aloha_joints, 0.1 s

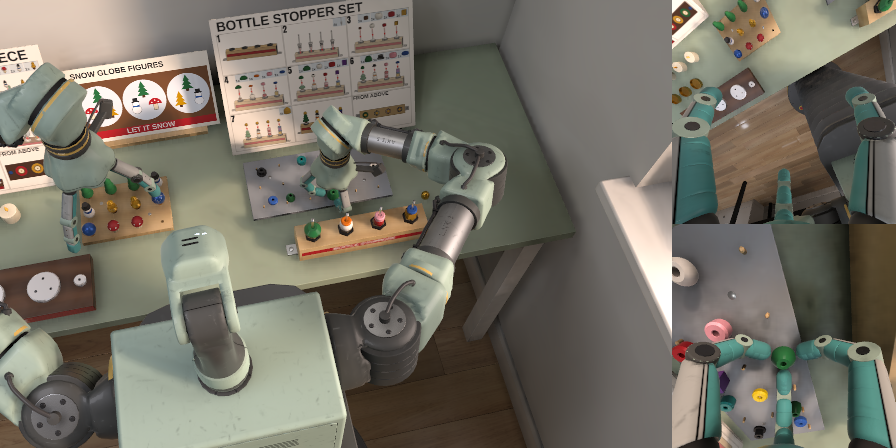R joints 77 46 -94 99 -130 94 73, 495 -254 8, 0 0 -100, -68 73 0, 32, tips 0 -24 132, 20 11 133, -20 12 132. L joints 119 38 -78 117 -103 131 -51, 352 153 375, 0 0 -100, 0 -100 0, 142, tips 0 82 147, 71 -41 147, -71 -41 147. Torso joints 349. Base. Camera -248 -54 1315, 45 -13 -88, -22 -98 3
[2.084, 0.657, -1.366, 2.043, -1.790, 2.287, -0.896, 1.00, 0.000, 0.082, 0.147, 0.071, -0.041, 0.147, -0.071, -0.041, 0.147, 1.340, 0.796, -1.634, 1.720, -2.264, 1.640, 1.275, 0.22, 0.000, -0.024, 0.132, 0.020, 0.011, 0.133, -0.020, 0.012, 0.132, 0.349, 0.000, 0.000, 0.000]

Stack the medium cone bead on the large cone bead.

[2.084, 0.657, -1.366, 2.043, -1.790, 2.287, -0.896, 1.00, 0.000, 0.082, 0.147, 0.071, -0.041, 0.147, -0.071, -0.041, 0.147, 1.336, 0.796, -1.633, 1.719, -2.266, 1.636, 1.277, 0.21, 0.000, -0.022, 0.132, 0.019, 0.011, 0.133, -0.019, 0.011, 0.132, 0.349, 0.000, 0.000, 0.000]
